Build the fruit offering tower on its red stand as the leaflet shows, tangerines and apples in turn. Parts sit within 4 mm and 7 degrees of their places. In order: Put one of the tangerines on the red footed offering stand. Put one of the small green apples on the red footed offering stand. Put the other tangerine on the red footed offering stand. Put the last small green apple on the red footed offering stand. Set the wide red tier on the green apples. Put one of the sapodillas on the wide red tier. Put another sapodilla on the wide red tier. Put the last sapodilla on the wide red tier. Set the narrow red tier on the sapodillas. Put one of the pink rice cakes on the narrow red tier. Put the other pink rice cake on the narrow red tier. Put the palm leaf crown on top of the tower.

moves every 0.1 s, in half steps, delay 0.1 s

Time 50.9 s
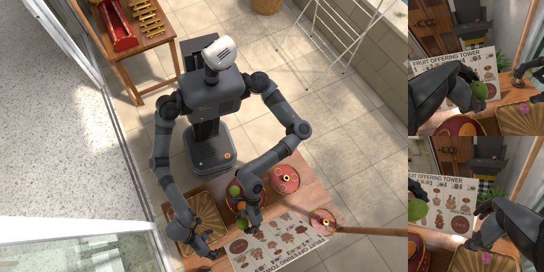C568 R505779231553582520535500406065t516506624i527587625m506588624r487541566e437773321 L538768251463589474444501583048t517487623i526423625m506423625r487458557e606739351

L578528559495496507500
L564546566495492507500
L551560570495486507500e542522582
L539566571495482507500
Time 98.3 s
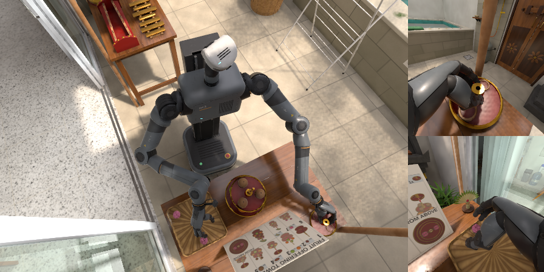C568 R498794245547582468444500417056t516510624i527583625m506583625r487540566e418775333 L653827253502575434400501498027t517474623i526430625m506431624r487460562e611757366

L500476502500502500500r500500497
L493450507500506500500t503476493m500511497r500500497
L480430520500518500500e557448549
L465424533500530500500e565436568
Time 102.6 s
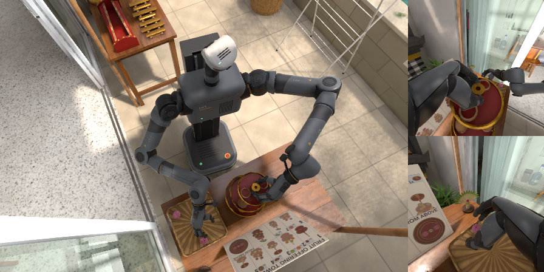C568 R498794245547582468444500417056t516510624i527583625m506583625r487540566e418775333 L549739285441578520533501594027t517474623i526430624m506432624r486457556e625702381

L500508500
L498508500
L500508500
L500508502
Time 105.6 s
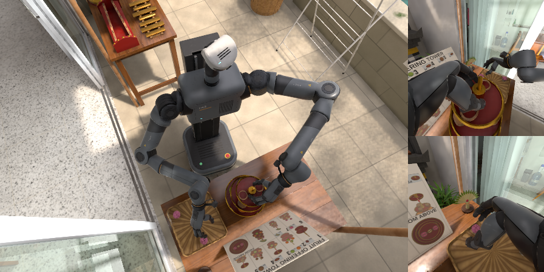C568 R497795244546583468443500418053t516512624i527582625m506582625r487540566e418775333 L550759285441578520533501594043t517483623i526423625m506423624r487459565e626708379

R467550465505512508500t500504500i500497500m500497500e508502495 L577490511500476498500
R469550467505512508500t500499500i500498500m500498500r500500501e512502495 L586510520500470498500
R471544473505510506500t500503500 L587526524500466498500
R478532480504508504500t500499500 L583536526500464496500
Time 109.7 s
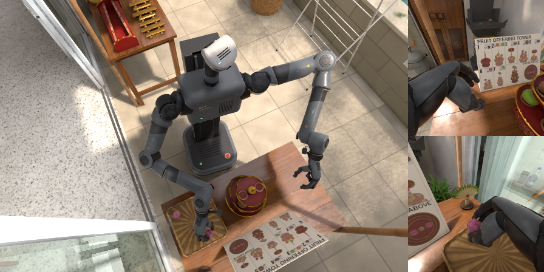C568 R502799241541587473446500416031t517523623i526571624m506571624r487542558e423773328 L610780299451583473452500588043t517483623i526424625m506423624r487459566e628706418

R543418550500480502500
R543418550500480502500
R543420552502480500500e510482477
R543420552502478500500e514478475
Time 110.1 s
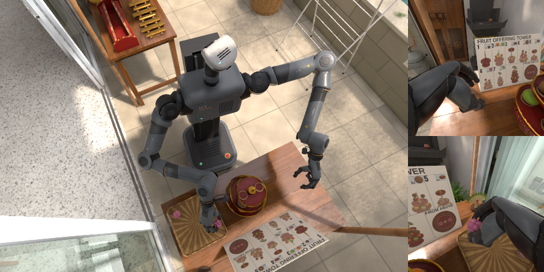C568 R510783251543588479457499410031t517523623i526571624m506571624r487542557e424771325 L610780299451583473452500588043t517483623i526424625m506423624r487459566e628706418

R545420552500478500500e520480474
R547420552500480500500e527480471
R547426554502480500500e535480469
R552432557502480500500e539482470
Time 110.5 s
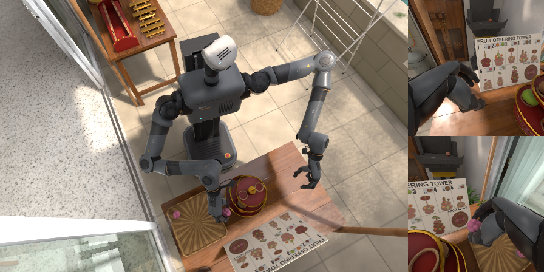C568 R520766263546588486472499404030t517524623i526571624m506570624r487542557e429767319 L610780299451583473452500588043t517483623i526424625m506423624r487459566e628706418

R556446559500480500500
R556460557500482500500
R544476544500486500500
R529488527500492500500
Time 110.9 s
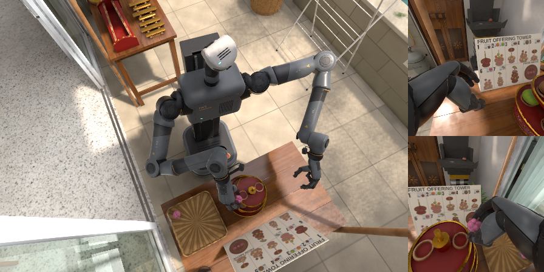C568 R532753276548588493486500401030t517524623i526571624m506570624r487542557e438763314 L610780299451583473452500588043t517483623i526424625m506423624r487459566e628706418

R513496515
R505498508500498498500
hold
R502500500
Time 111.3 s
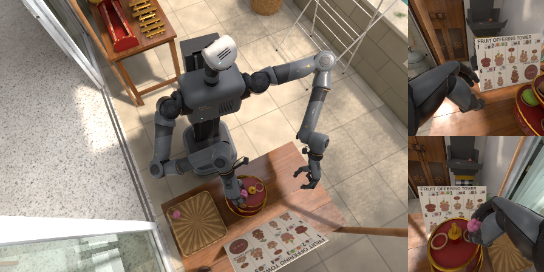C568 R537752280548588495490500400030t517524623i526571624m506570624r487542557e442763313 L610780299451583473452500588043t517483623i526424625m506423624r487459566e628706418

R502500500
hold
hold
R504518500502500502500
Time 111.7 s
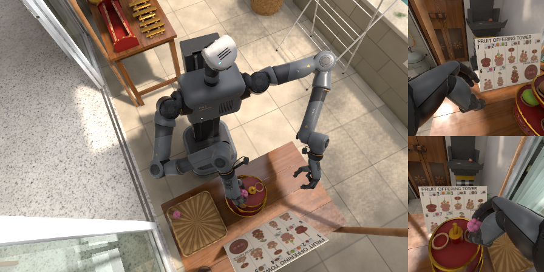C568 R537752280548587495490500400030t517524623i526571624m506570624r487542557e442763313 L610780299451583473452500588043t517483623i526424625m506423624r487459566e628706418

R510536499
R508538499
R504530500t500504500
R500516500t500501500i500499500m500499500
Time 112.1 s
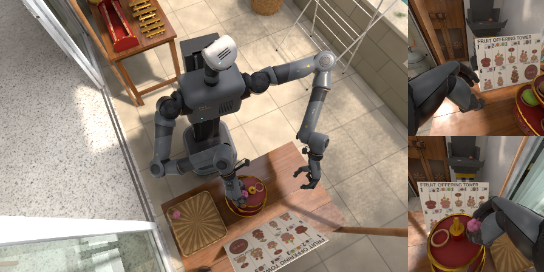C568 R539759280547588496490501400030t517524623i526571624m506570624r487542557e441765314 L610780299451583473452500588043t517483623i526424625m506423624r487459566e628706418

Rt500499500i500501500m500501500
Rt500499500i500502500m500502500
R500500500t500498500i500502500m500503500
Rt500498500i500503500m500503500
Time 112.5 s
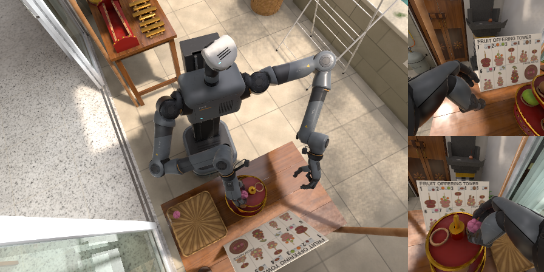C568 R539760280548588496490501400033t517522623i526573624m506572624r487542557e441766315 L610780299451583473452500588043t517483623i526424625m506423624r487459566e628706418

Rt500494500i501506500m500506500r500499501
Rt500493500r500499505
Rm500504500r500499505
Rr500499506
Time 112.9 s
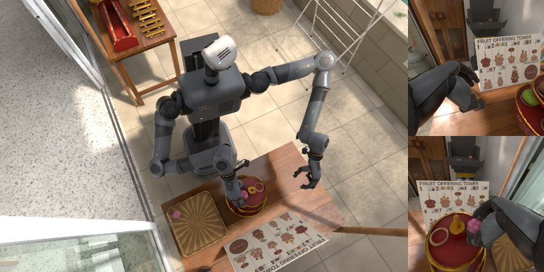C568 R538760280548588496490501400045t517516623i526578624m506578624r487541560e441766315 L610780299451583473452500588043t517483623i526424625m506423624r487459566e628706418

Rr500499505
hold
R498496502r500500502 L498498498t500502500i500497500m500498500
R490478503e495488492 L482494482500502498500
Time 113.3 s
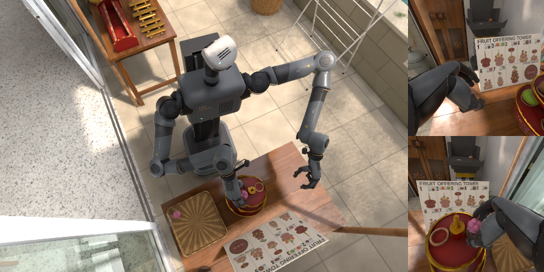C568 R538760280548588496490501400048t517515623i526579624m506579624r487540566e441766315 L610780299451583473452500588043t517483623i526424625m506423624r487459566e628706418

R482460500m500501500 L464490461502504496500i500498500
R466456483500496500500 L444486443504506496500e509506441
R451466466500490498500 L433482430504508496500e507506425
R443492447500486496500 L429478424501510494500e505512419
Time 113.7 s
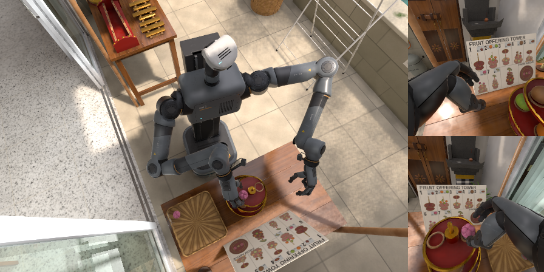C568 R533752278548588497493500400048t517514623i526579624m506579624r487540566e439763313 L601777290452584476455500589047t517485623i526421625m506421624r487459566e630707411

R439520431500484496500 L427480426501510494500
R441534425500482496500 L429478426501508494500
R445540425500482496500 L429478426501508494500
R447542425500484496500 L427480426501510494500
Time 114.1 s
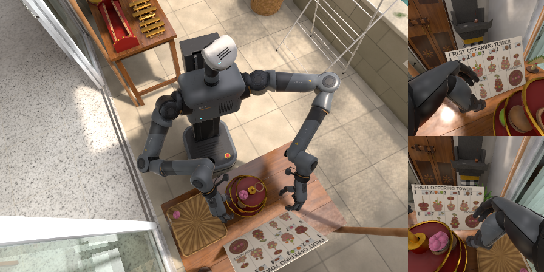C568 R520756264550586503506500400048t517514623i526579624m506580624r487540566e426764319 L585773274454587481462501592047t517485623i526421625m506421624r487459566e629710392

R447544423501484494500 L425482429501510494500e472500414
R449544422501484494500 L421482433502508496500e464496415
R449544424500484496500 L418484439502508496500e461498421
R449542424500484496500 L413488448501508494500e457502426
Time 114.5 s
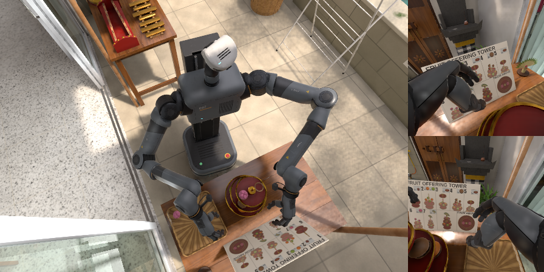C568 R508766247553584511519501402048t517514623i526579624m506580624r487540566e419765323 L568769259456589486469500595047t517485623i526421625m506421624r487459566e623710372

R451542424500484496500 L408492458501506494500e453504430
R453540430500486496500 L401500471500506496500e452504436
R458536438500488496500 L398506483500506496500
R470524455500490498500 L399510493500506496500
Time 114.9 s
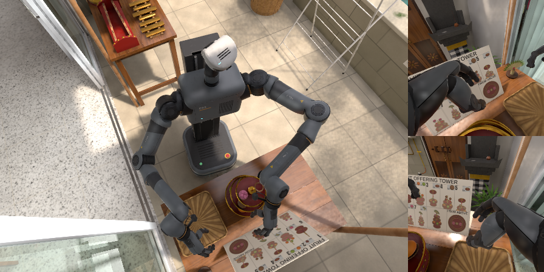C568 R497775231554582518531501405048t517514623i526579624m506580624r487540566e420763321 L547769251459591489474500597047t517485623i526421625m506421624r487459566e613710357

R481516474500494500500 L400516501500506496500
R491508487 L400522507500506496500e454510460
R495504494500500500500 L401528513500506498500
L403532517500506500500
